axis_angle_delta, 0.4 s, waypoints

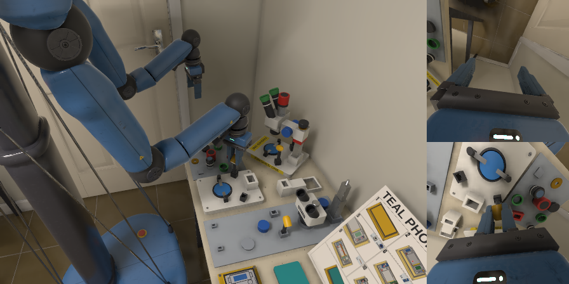R 471 -80 109, 0 0 -100, -58 81 0, 20. L 457 335 162, 0 0 -100, 0 100 0, 94. Base. Camera 160 -731 801, 26 72 -65, 94 -35 -1

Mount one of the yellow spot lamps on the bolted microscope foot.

right position: 0.0 0.0 -1.5; rotation: -0.80 -0.60 0.06 0.5; gripper: 0.0
left position: 0.1 0.0 0.0
base: 0.0 0.1 0.0
